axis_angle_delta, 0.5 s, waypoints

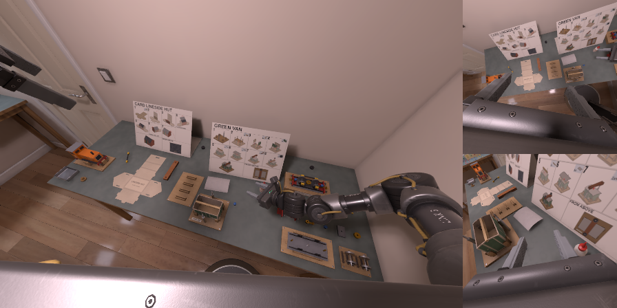R 480 -88 135, 56 63 -54, 74 -67 0, 55. L 404 369 665, 51 -6 -86, -55 -79 -28, 110. Base. Camera 127 4 805, 64 3 -76, 4 -100 0

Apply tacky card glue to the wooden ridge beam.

right position: 2.8 -9.1 -5.2; rotation: 0.47 -0.55 -0.69 16.9
left position: 0.0 0.0 0.0; rotation: 0.92 0.39 0.08 0.1
base: 0.0 0.0 0.0
